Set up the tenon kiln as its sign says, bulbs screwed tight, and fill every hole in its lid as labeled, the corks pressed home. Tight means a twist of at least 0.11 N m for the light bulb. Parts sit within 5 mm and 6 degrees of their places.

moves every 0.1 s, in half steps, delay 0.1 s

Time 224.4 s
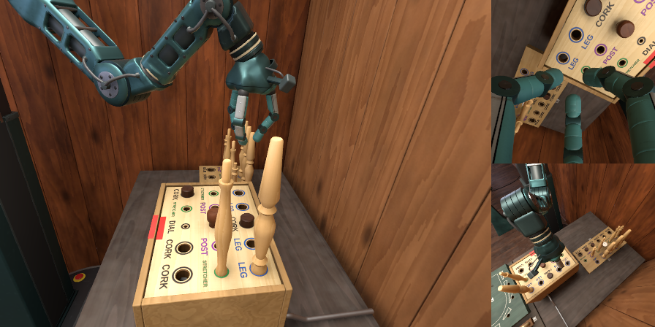C526 R505550382500600499402500481025t500479652i518510653m482511653e436530396

R492564603502488501500
R492564603502488501500
R492564603500488500500
R491564602500488500500
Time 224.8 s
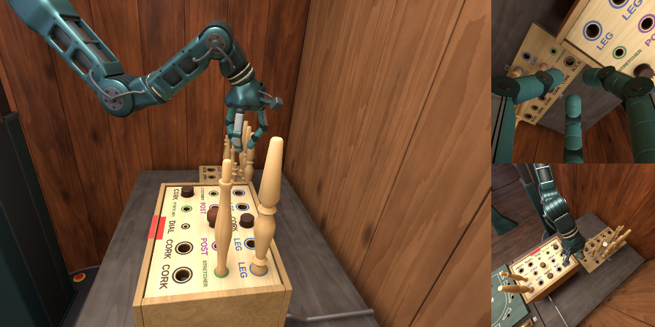C526 R503564405500600500404500472025t500479652i518510653m482511653e429539408

R490564604500488500500
R492566603501488498500
R493566601501488498500
R493564590502488501500
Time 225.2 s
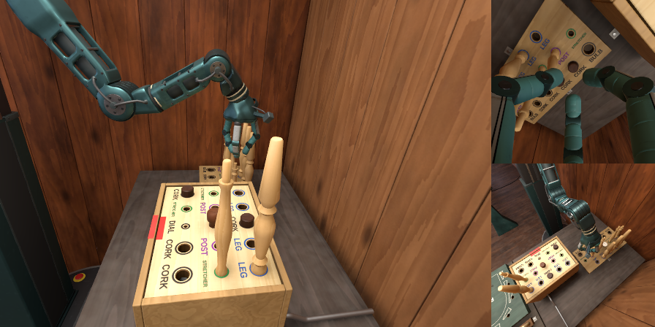C526 R501579427500600499407500463025t500479652i518510653m482511653e423544418

R495562571502490501500
R496556546t500504500i496498500m504498500
R498550521501498498500t500505500i495497500m505497500
R498538504t500505500
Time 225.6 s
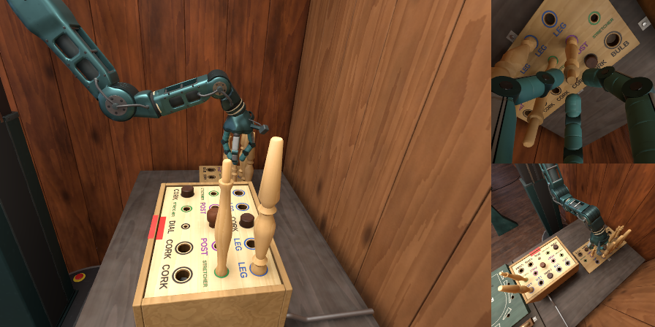C526 R500591438500600500409499459019t500482653i515509653m484509653e420546422

R499524497t500505500i495497500m505497500
R501510498t500505500i495497500m505497500
Rt500505500i495497500m505497500
R500500500t500505500i495497500m505497500
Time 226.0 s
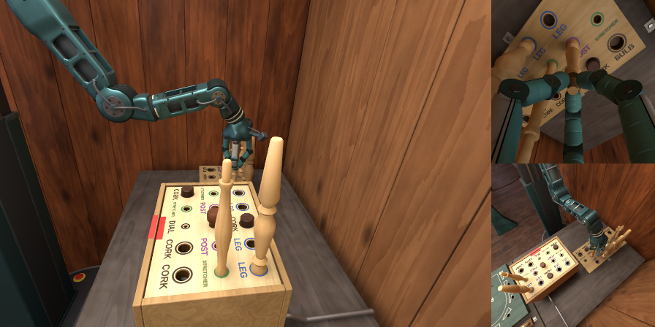C526 R500594438500600500409500459009t500487653i511506653m489506653e420547421

Rt500505497i492495495m508495495
Rt500512492i483490488m517490488
R500496500t500519488i476486481m524486481
R502478501
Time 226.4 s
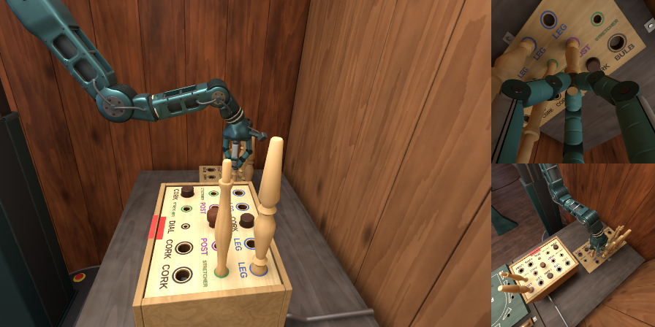C526 R500594438500600500409500459005t500489652i509505652m490506652e419547421

R501460498
R498446495i478487483
R496436483500502500500
R494426463502506501500
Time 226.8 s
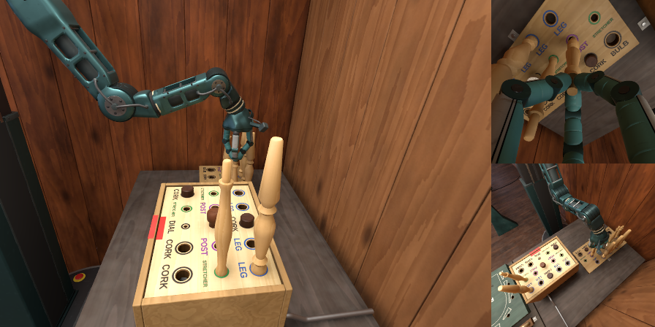C526 R500583436500600500409500459005t500489652i508505652m491505652e421546421

R490416444504508502500
R488408430504510502500
R485402420503512503500
R484402418503512503500
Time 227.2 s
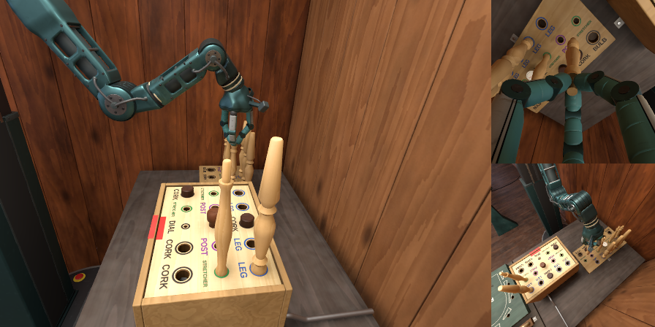C526 R497564422500600503406501466005t500489652i508505652m491505652e426543415

R486402419504512502500
R485402416504512502500
R485412414503512503500
R488430413501514503500
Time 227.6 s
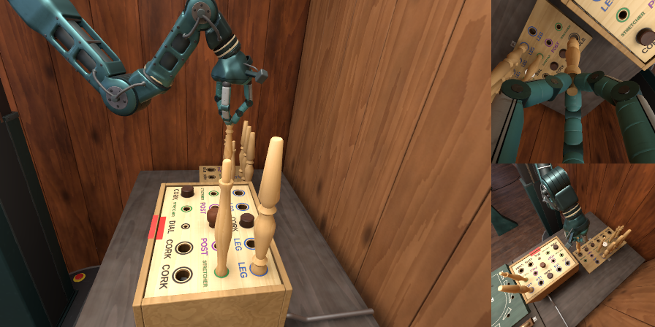C526 R494543404500600506403501475005t500489652i508505652m491505652e434535404

R489452407499518502500
R489474394495524502500
R489494390493526501500
R492504399492524499500
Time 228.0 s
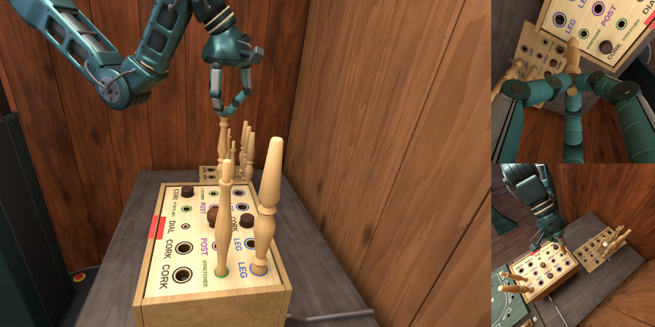C526 R491537382499600503400500491005t500489652i508505652m491505652e435530393

R493514422494518500500
R496522453496510500500
R498522480497506501500
R500512494498502499500
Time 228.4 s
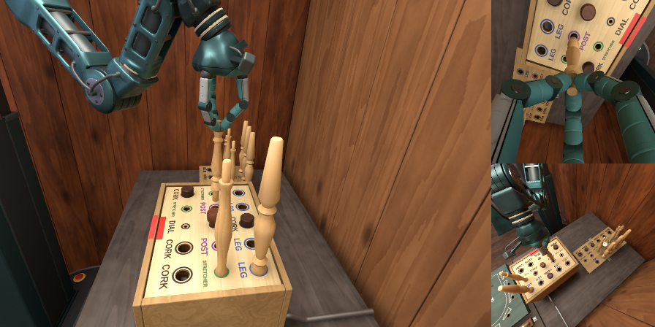C526 R490540370499600501400499501005t500489652i508505652m491505652e432531388

hold
hold
R498506504
R498514504i478487484m522486483
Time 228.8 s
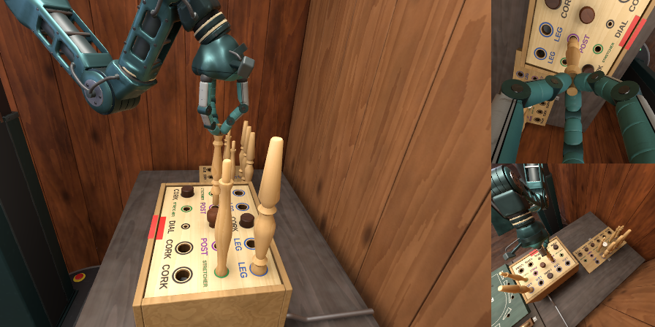C526 R490541370500600500400500501005t500489652i508505652m491505652e432532389

R498520504m522486483
R499522502m522486483
R499526502m522485483
R500532500m522485483
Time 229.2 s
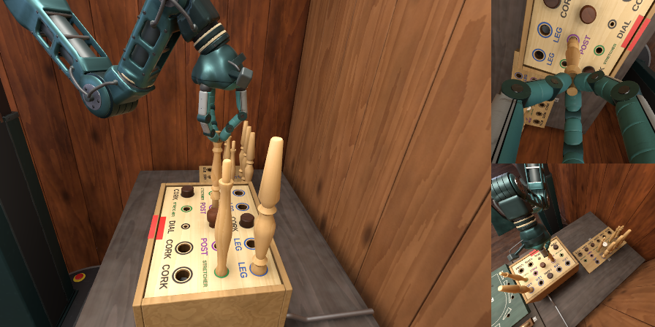C526 R490546370500600500400500501005t500489652i508505652m491505652e430535390

R500532500i479487484m522485483
R500528500t500514493i483490489m517489488
R500518500t500505498i494496497m506496497
R500508500t500499500i501500500m499500500
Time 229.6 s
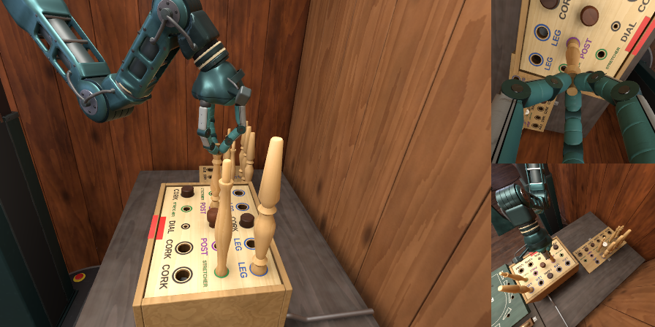C526 R490552370500600500400500501006t500488652i509505652m490506652e427537391

Rt500499500
Rt500498500i501501500m499501500
R500504500t500498499i502501499m499501499
Rt500494499i506503499m495503499
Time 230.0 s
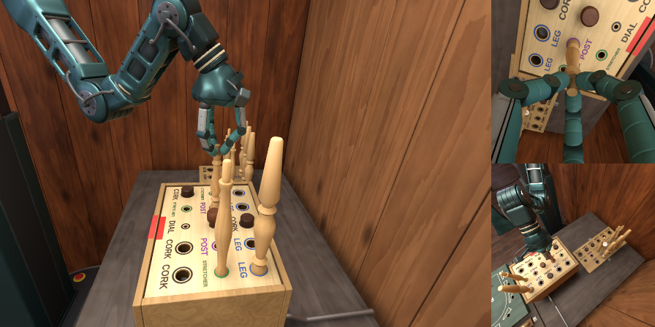C526 R490553370500600500400500501010t500486652i511506652m488507653e427538391

Rt500492500i508505500m493504500
Rt500494501
Ri504502501
hold
